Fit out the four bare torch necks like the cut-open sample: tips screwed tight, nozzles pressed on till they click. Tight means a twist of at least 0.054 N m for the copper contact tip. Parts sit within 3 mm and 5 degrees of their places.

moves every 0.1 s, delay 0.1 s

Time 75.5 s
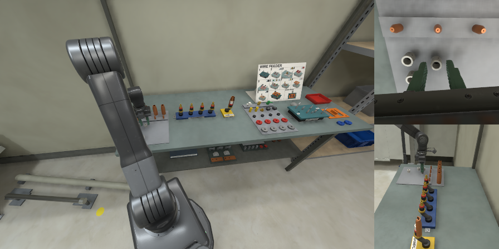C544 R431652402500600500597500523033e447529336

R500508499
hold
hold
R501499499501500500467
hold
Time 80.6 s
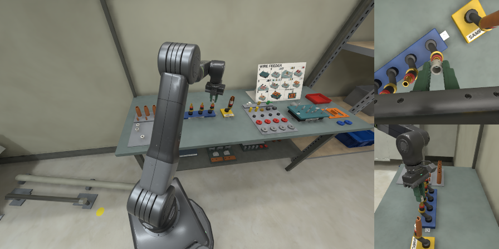C545 R547623429508598518592500462020e497533344

R500501501
R500501500499500501500
R500501500495500502500
R500501500491500504500
R500502500489500505500
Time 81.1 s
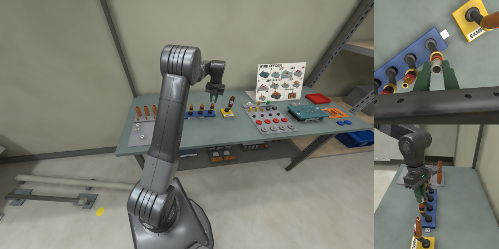C544 R547623430505599512592500462020e498535346

R500504499490500505500
R499506498494500503500
R499508498
R499507498
R500506499
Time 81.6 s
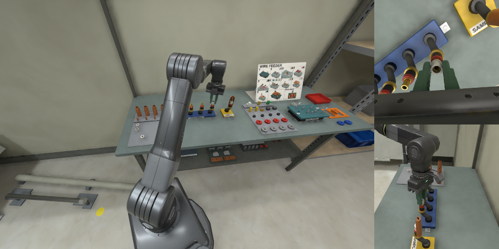C545 R547627430500600500592500461020e501542353

hold
hold
hold
R499500499500500500515
R499500499500500500511
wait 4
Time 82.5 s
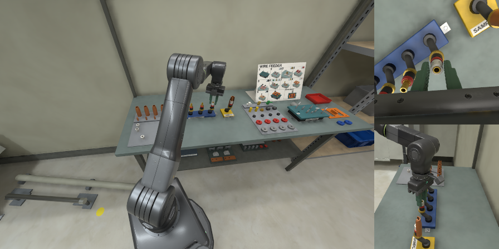C545 R547628430500600500592500461031e501542354

R500492498
R499481498
R492475495500499500500
R478476488500497500500
R464483482500495499500
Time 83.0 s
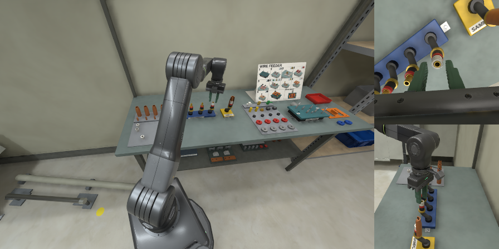C545 R545622429500600500592500462031e500540352

R454491478500495499500
R450499476500494500500
R449503475500493501500
R449505474500491501500
R449507475500490500500
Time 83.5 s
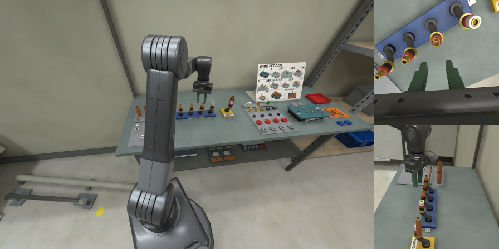C545 R522619419500600500596500472031e487527339

R449508475500490500500
R449509475499490500500
R450510475499490500500
R450511476500490501500
R450512476500490501500
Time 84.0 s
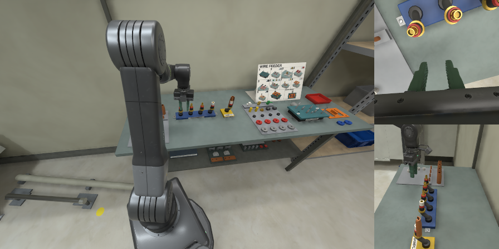C544 R495624406501600500600499490031e476520327

R450513475500490500500
R450513476500490500500
R450514476500490501500
R451515476500490501500
R451516476500490501500
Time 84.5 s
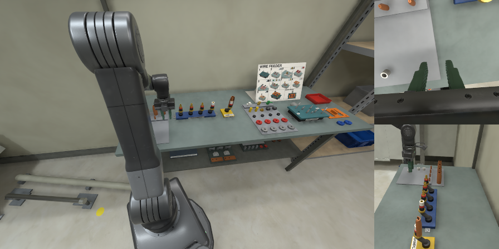C544 R469631393501600500600499509031e467517319

R451517477500491500500
R452518477500492500500
R454520478500492501500
R458522479500493501500
R467521484500495501500
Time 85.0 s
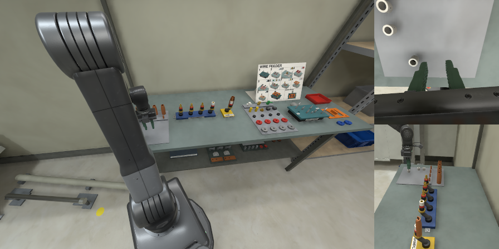C544 R443641381501600500597499525031e457517317

R479517490500495501500
R490511495
R497505498
R500501499500499500500
hold
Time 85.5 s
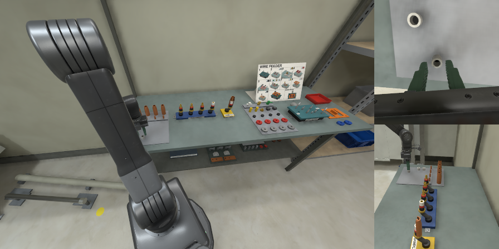C544 R433649376500600500595500532031e450519319

hold
hold
hold
R501500500
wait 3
R501504499
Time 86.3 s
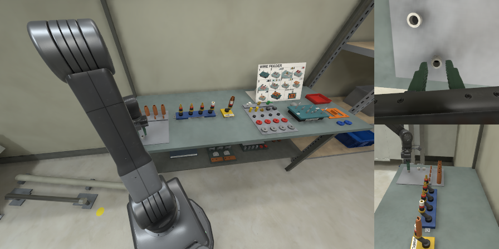C544 R433649377500600500594500533031e450519319

R501510499
R500513500
R500511500
R501507499
hold
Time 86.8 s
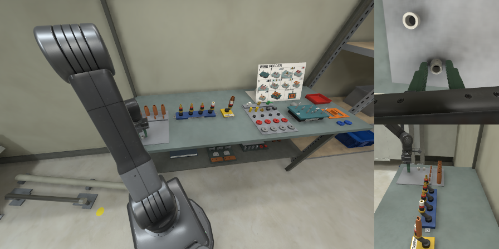C544 R433654377500600500594500533031e448521323

hold
R500499499
R500499499500500500469
hold
hold
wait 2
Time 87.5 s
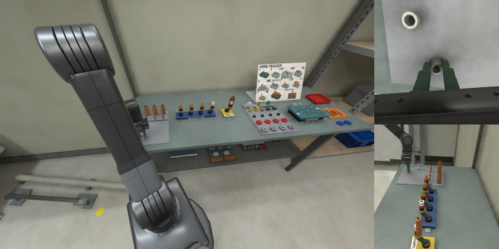C544 R433654376500600500594500533020e448522323

hold
R500497499
R500487499
R502475500500501500500
R509465504500502501500
R518460509501504501500
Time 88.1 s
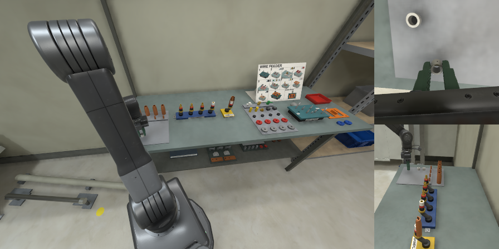C544 R434647377500600500595500532020e450519319

R530463515501505500500
R538469519502505500500
R543476522502506500500
R545480523502507500500
R545483524503509500500
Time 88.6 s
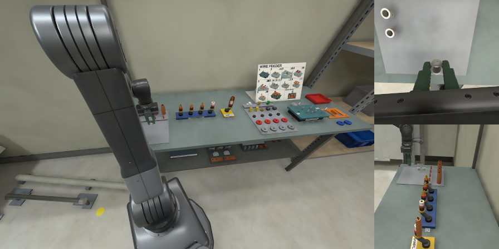C544 R452631386499600503597500523020e461515312

R546485524503510500500
R546487524503510500500
R547489524503509499500
R547490524503509499500
R547491524503509500500
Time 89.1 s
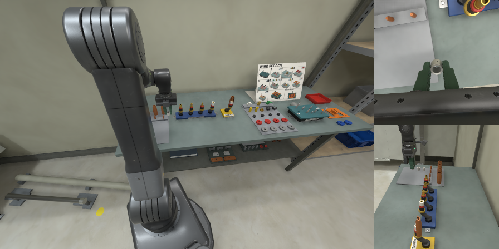C544 R476623400499600508600500505020e469515316

R547493524504510500500
R548493524504510499500
R548494525503510499500
R547495525503509499500
R547496524503509499500
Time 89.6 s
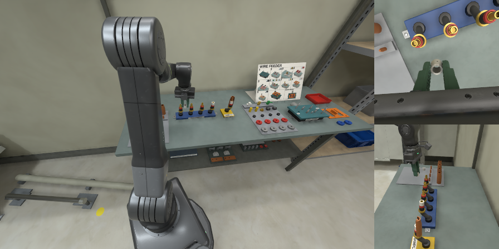C544 R502620413501599513599501487020e477519325

R547497523503509499500
R545499522503507499500
R540502520502505499500
R528504514502505499500
R517504509502505499500
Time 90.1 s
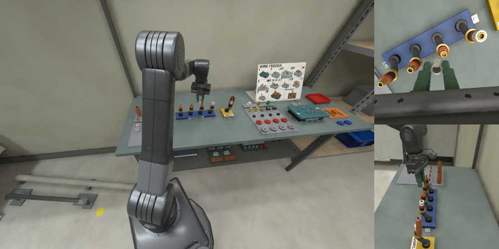C545 R525620425504598517597500475020e487526336

R508502503
hold
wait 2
R499499499
hold
R498499498
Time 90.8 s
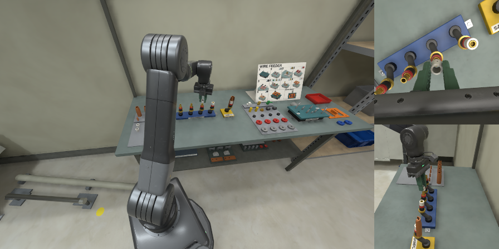C545 R528621427505598518596500471020e489528339

hold
hold
hold
R499502499
R499504499
R499504500
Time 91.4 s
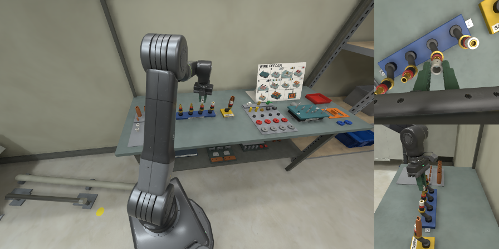C545 R528622427505598518596500471020e489527339

R500502501
R500501501
R500502501499500500500
R500502501495500502500
R499501500490500503500
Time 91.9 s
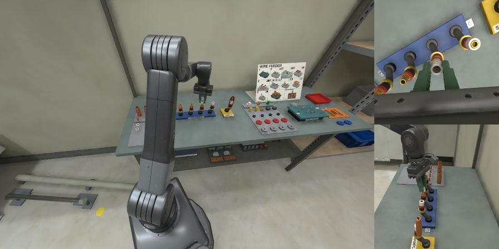C544 R528623428505598517596500471020e489528341

R499502500489500504500
R499503499490500503500
R499505499494500502500
R499507499
R499507499
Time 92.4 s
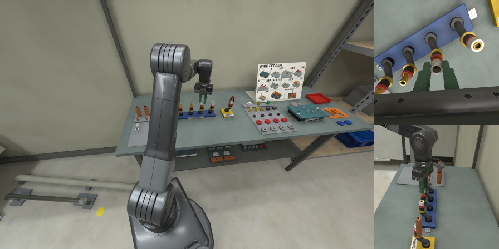C545 R528625427501600500596500471020e491535348

R499506499
R499504499
hold
hold
R499500499500500500515
R499500499500500500511
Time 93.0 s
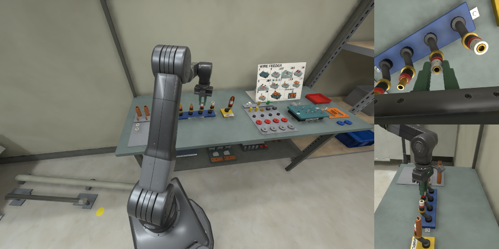C545 R528628428500600500596500471020e491535349

hold
hold
R500497498
R500486498
R497476498500499500500
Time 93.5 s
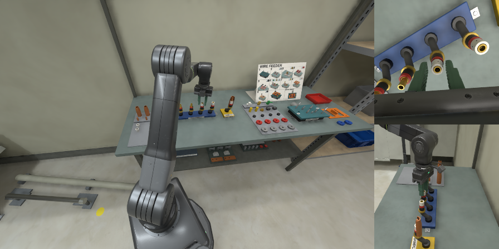C545 R528627427500600500596500471031e491535349

R483474495500497500500
R468478492500496500500
R454486488500496500500
R447494487500495500500
R445500486500493500500
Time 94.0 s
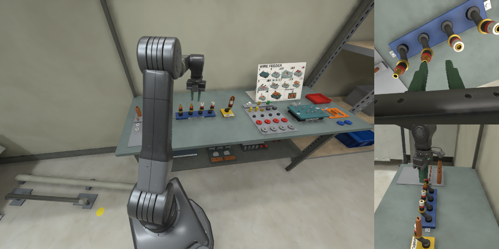C545 R513617424500600500597500477031e485529342

R445503486500492501500
R445506486500491501500
R445508486500490500500
R445509486500490500500
R445510486500490500500
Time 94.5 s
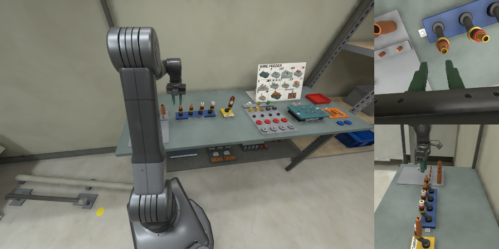C545 R484621417501600500600499493031e473524334

R446511487500490501500
R446513487500490501500
R447514487500490501500
R447515486500490500500
R447517486500491500500
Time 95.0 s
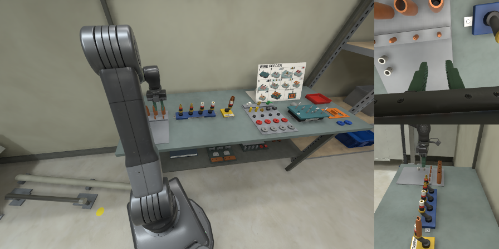C544 R455628411500600500599500512031e462523331

R447518487500491501500
R449520488500491501500
R451523488500491500500
R455526488500493500500
R462527490500494501500
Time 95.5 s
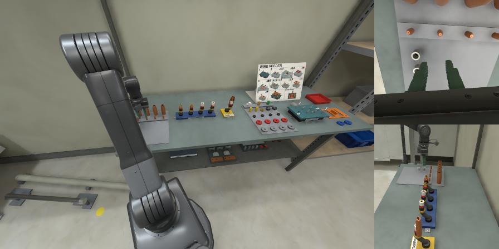C544 R428639405501600500596499528031e449526332

R475523493500495501500
R488518496500495501500
R496510498
hold
hold
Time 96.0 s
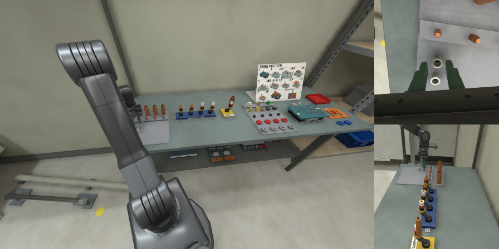C545 R418649402500600500594500535031e441530335

hold
hold
hold
R502499500
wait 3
R500504499
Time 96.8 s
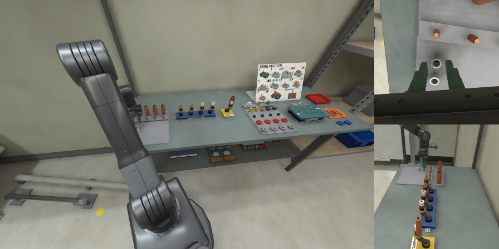C544 R419649402500600500594500535031e441530335

R501510499
R501513499
R501512499
R500507499
hold
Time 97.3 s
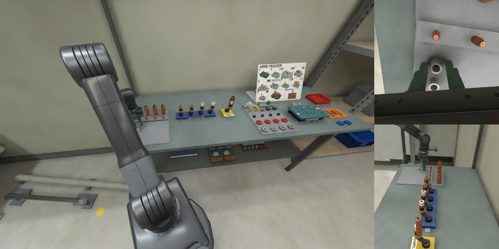C544 R419654402500600500594500535031e440532337

hold
hold
R501499499500500500469
hold
hold
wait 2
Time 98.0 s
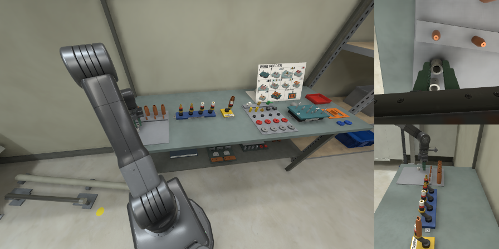C544 R419654402500600500594500535020e440533338

hold
R500493500
R501481500501501500500
R506469501501502500500
R514459502501503500500
R525457505501504501500
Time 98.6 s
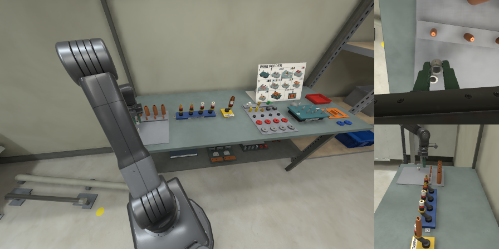C544 R420645403500600501594500533020e442529334

R535461507502505501500
R542469509502506500500
R545474510502507500500
R547479511503508500500
R549482511503509500500
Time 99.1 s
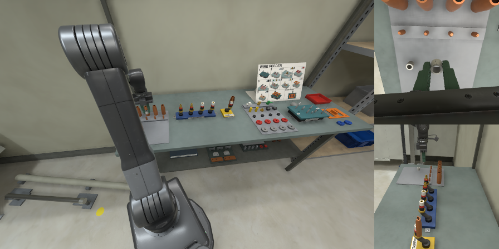C544 R440627408499600504597500523020e455522327

R550484511503509500500
R551487512503509500500
R551489512504509500500
R551491512504509500500
R552492511503508500500
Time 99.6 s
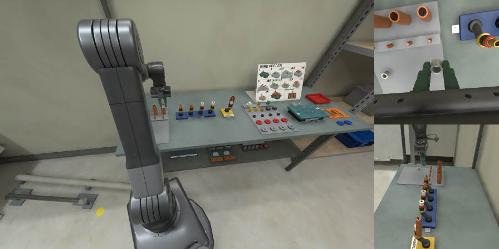C544 R467620414499599510600501506020e465520326

R552494511503508499500
R552496511504509499500
R552498511504509499500
R550500511503508499500
R546502510502506499500
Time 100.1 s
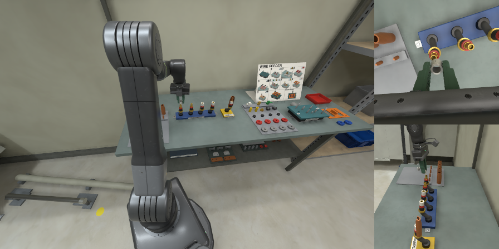C544 R495618421501599516600500491020e475521329

R537504508502505499500
R525506505502504500500
R513505502501503500500
hold
hold
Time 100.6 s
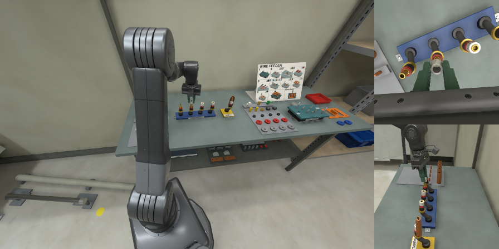C545 R510621425503598518599500483020e481524334

hold
R500499499
hold
R500502498
R499504498
R500504500
R500502501
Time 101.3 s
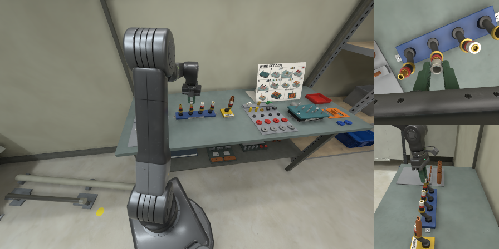C544 R510622425503598518599500483020e481524335

R500501501
hold
R500501501496500500500
R500501501490500501500
R500502500488500502500
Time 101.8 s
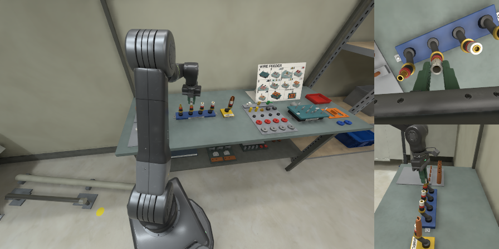C544 R510623425502599515599500483020e482525337

R500503500489500502500
R500506499494500501500
R500508499
R500508499
R500506499
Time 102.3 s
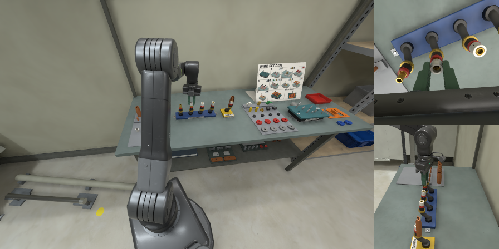C545 R510626425500600500599500483020e483530344

hold
hold
hold
R500500499500500500514
R500500499500500500511
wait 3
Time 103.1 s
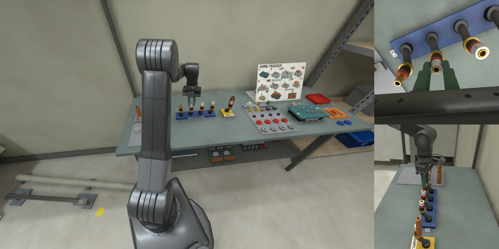C544 R510628425500600500599500483023e483531345

hold
R499492498
R499481498
R493476496500499500500
R481477492500497500500
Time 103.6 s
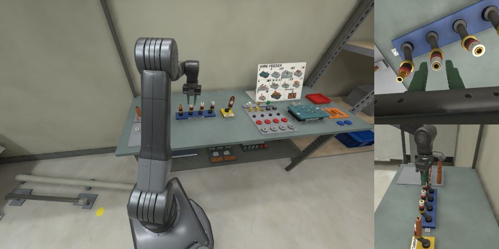C545 R510623425500600500599500483031e483530344

R467485487500495500500
R456494483500495500500
R451503481500494500500
R450508481500492500500
R450511481500490500500
